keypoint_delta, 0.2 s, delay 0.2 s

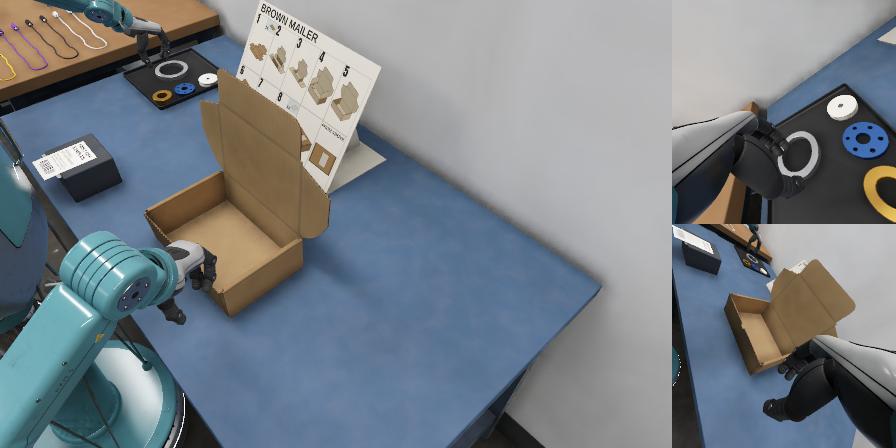R -205 599 409, 1 100 0, 30 0 95, 43, tips 15 18 125, 21 76 125, 4 76 125. L -500 729 1308, 2 100 2, -51 3 -86, 43, tips 15 -18 124, 21 -76 125, 4 -76 125. Base. Camera 1597, 0 73 68, 100 0 0

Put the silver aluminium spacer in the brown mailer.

R500500500499500496502500505t500500500i500500500m500501500 L502537503497500497502500504t500500500i500500500m500501500 B500500500
